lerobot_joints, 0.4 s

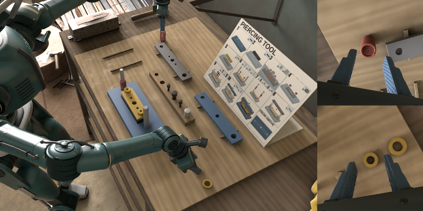R joints 95 25 -115 61 -87 45 24, 690 -178 71, 48 13 -87, 27 -96 0, 44. L joints 95 53 -104 40 -80 86 -13, 542 548 107, 0 0 -100, 0 -100 0, 44. Torso joints 427. Base. Camera 605 -768 1065, -4 65 -76, 100 6 -1
{"right_j1.pos": 94.5, "right_j2.pos": 25.2, "right_j3.pos": -114.5, "right_j4.pos": 61.0, "right_j5.pos": -87.1, "right_j6.pos": 44.6, "right_j7.pos": 23.8, "right_grip.pos": 40, "left_j1.pos": 94.9, "left_j2.pos": 52.5, "left_j3.pos": -104.1, "left_j4.pos": 40.4, "left_j5.pos": -80.0, "left_j6.pos": 85.6, "left_j7.pos": -12.7, "left_grip.pos": 40, "t1.pos": 427.0, "forward.pos": 0.0, "left.pos": 0.0, "turn_left.pos": 0.0}

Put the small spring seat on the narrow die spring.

{"right_j1.pos": 94.1, "right_j2.pos": 24.9, "right_j3.pos": -114.5, "right_j4.pos": 60.6, "right_j5.pos": -87.2, "right_j6.pos": 44.2, "right_j7.pos": 23.7, "right_grip.pos": 40, "left_j1.pos": 94.9, "left_j2.pos": 52.5, "left_j3.pos": -104.1, "left_j4.pos": 40.3, "left_j5.pos": -80.0, "left_j6.pos": 85.6, "left_j7.pos": -12.7, "left_grip.pos": 40, "t1.pos": 427.0, "forward.pos": 0.0, "left.pos": 0.0, "turn_left.pos": 0.0}
